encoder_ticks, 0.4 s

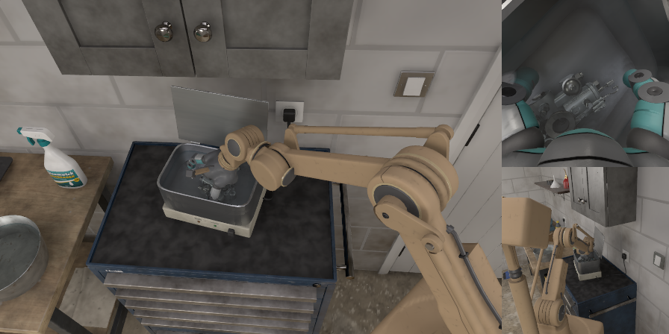R joints 86 45 124 16 63 40, 139 -729 116, 29 -44 -85, -67 -73 15, 124, tips 0 -75 117, 57 33 119, -66 38 117. Torso joints 197. Camera 422 -149 956, -37 -50 -78, -77 64 -5
3024,2559,3460,2236,2764,2505,124,0,-75,117,57,33,119,-66,38,117,197

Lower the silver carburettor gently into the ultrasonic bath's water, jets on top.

3024,2501,3378,2237,2763,2504,114,0,-67,119,57,33,119,-59,34,119,197
